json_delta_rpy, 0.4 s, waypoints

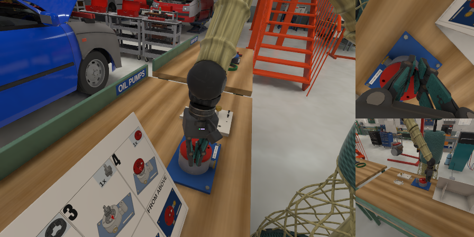R 613 18 91, -1 1 -100, 97 24 0, 9. Base. Camera 633 423 477, 8 -83 -55, -99 -14 8

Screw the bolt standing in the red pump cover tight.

{"arm": {"position": {"x": 10.6, "y": -2.8, "z": 0.1}, "rotation": {"roll": -0.4, "pitch": -0.1, "yaw": -55.5}, "grip": 0.06}}
